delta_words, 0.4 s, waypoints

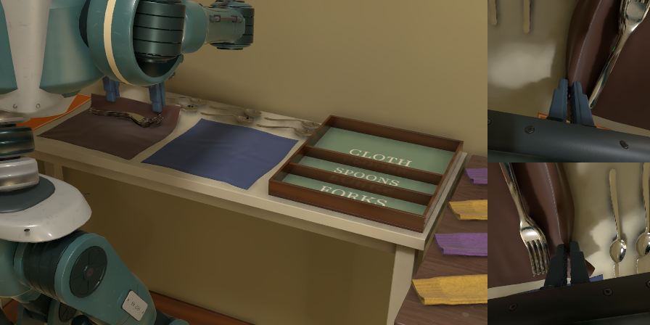R -191 679 1579, 5 100 8, 43 -10 90, 6. L -307 680 1639, 4 100 8, -44 9 -90, 7. Base. Camera 719, 0 46 89, 100 -1 0

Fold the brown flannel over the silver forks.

R left 8 up 15 near 18 tipaway 7 tipright 3 close 1 L left 9 up 15 near 17 tipaway 7 tipright 3 close 1
